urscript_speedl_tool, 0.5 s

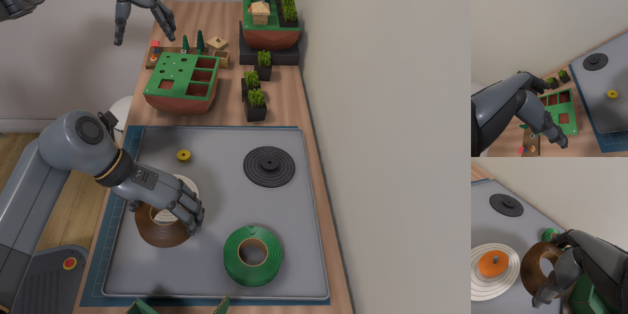R -122 562 346, -1 100 0, 99 1 -15, 96, tips 14 -15 121, 29 110 122, 6 110 126, -18 103 121. L -199 420 715, 0 100 0, -96 0 -28, 96, tips 17 13 122, 29 -106 123, 6 -107 125, -18 -107 121. Camera 670, 1 76 65, 100 -2 0

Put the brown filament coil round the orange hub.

speedl(in_tool([0.174, -0.052, 0.017, 0.00, 0.00, 0.00]), a=5) # right
rq_move(6) # right
set_thumb([0.000, 0.000, 0.000]) # right
set_index([0.000, 0.000, 0.000]) # right
set_middle([0.000, 0.000, 0.000]) # right
set_ring([0.000, 0.000, 0.000]) # right
speedl(in_tool([-0.001, 0.000, 0.000, 0.00, 0.00, 0.00]), a=5) # left
rq_move(0) # left
set_thumb([0.000, 0.000, 0.000]) # left
set_index([0.000, 0.000, 0.000]) # left
set_middle([0.000, 0.000, 0.000]) # left
set_ring([0.000, 0.000, 0.000]) # left
